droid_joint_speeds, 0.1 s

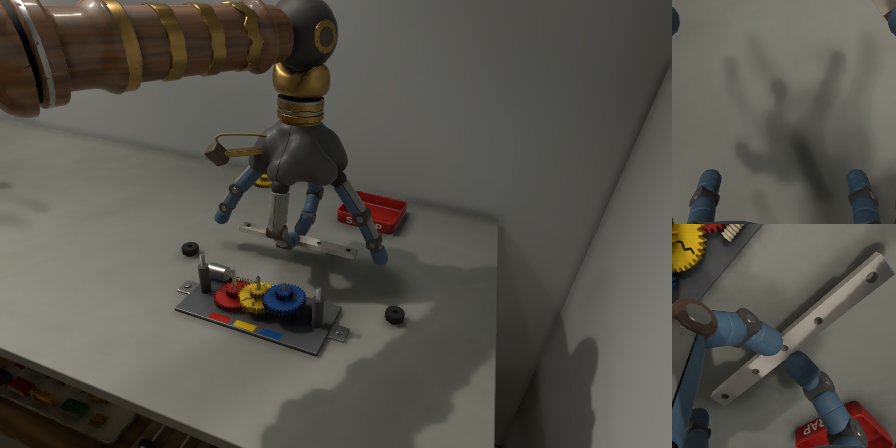R joints 50 26 -27 68 12 -92 -25, 619 -584 45, -1 1 -100, 100 0 -1, 11, tips 0 -15 164, 129 0 170, 0 15 164, -129 0 170. L joints 79 11 -85 98 59 -98 30, 516 76 134, -13 -71 -69, -94 -12 31, 195, tips 0 110 179, 110 0 179, 0 -110 179, -110 0 179. Torso joints 525. Base. Camera 142 -796 374, 82 26 -50, 34 -94 6

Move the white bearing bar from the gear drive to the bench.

[-0.05, 0.02, 0.01, -0.23, 0.00, 0.20, -0.01, 1.00, 0.000, 0.000, 0.000, -0.010, 0.000, 0.005, 0.000, -0.010, -0.010, 0.021, 0.000, 0.012, -0.01, 0.01, 0.01, -0.01, 0.01, 0.01, 0.00, 0.00, 0.000, 0.000, 0.000, 0.000, 0.000, 0.000, 0.000, 0.000, 0.000, 0.000, 0.000, 0.000, 0.000, 0.000, 0.000, 0.00]
